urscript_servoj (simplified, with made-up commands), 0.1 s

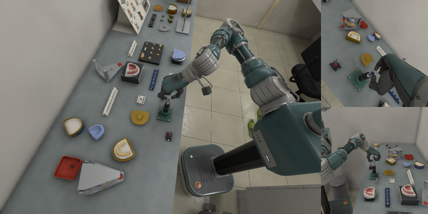R joints 111 85 -97 137 72 -75 54, 421 -249 141, 1 1 -100, 100 1 1, 7, tips 17 32 106, 18 63 108, 6 43 73, -10 41 65, -22 39 59. Torso joints 628. Base. Camera 565 93 693, -16 -47 -87, -98 14 10
servoj([1.9422, 1.4812, -1.6870, 2.3907, 1.2609, -1.3161, 0.9424])
rq_move(238)
set_thumb([0.017, 0.032, 0.106])
set_index([0.018, 0.063, 0.108])
set_middle([0.006, 0.043, 0.073])
set_ring([-0.010, 0.041, 0.065])
set_little([-0.022, 0.039, 0.059])
set_torso([0.628])
set_base([0.000, 0.000, 0.0000])

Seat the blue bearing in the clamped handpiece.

servoj([1.9409, 1.4807, -1.6876, 2.3902, 1.2595, -1.3148, 0.9430])
rq_move(241)
set_thumb([0.017, 0.034, 0.107])
set_index([0.018, 0.060, 0.108])
set_middle([0.006, 0.044, 0.074])
set_ring([-0.010, 0.041, 0.066])
set_little([-0.021, 0.039, 0.058])
